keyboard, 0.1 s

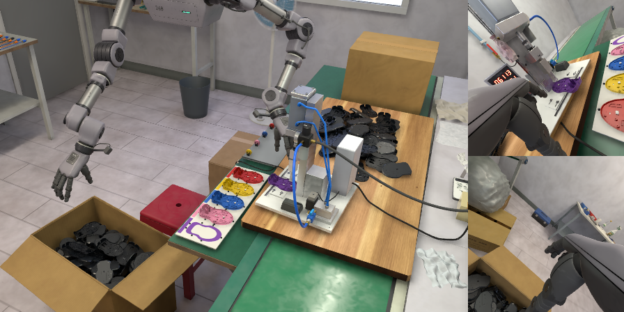R -535 913 1205, -9 99 5, -52 0 -86, 96, tips 15 -12 123, 26 105 124, 5 106 125, -16 106 122, -40 102 103. L 214 856 1384, 10 97 -22, -40 24 88, 71, tips 15 12 123, 26 -105 125, 5 -43 74, -11 -40 66, -27 -38 60. Base. Camera 963, 1 53 85, 100 -2 0

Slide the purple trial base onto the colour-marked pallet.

L> a1 s2 e1 x9 thumb 0 -6 1 index 0 3 0
